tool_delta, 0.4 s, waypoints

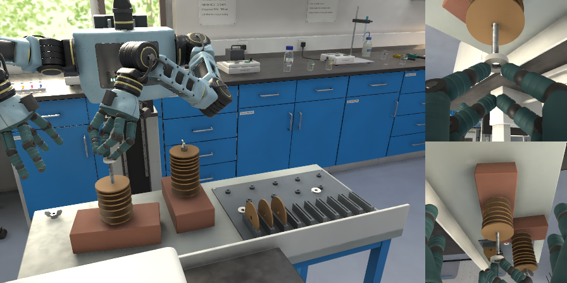R -363 310 653, 37 93 5, -14 0 99, 112, tips 19 -66 131, 19 66 131, -19 66 131, -19 -66 131. L -232 307 666, -31 83 -46, 83 0 -56, 9, tips 18 12 130, 19 -13 130, -19 -6 128, -19 7 128. Base. Camera 534, 0 39 92, 100 0 0

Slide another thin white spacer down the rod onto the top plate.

R500500500500500500500t500500500i500500500m500500500r500500500 L501500503501506500491t500493497i500512495m500505498r500494497 B500500500
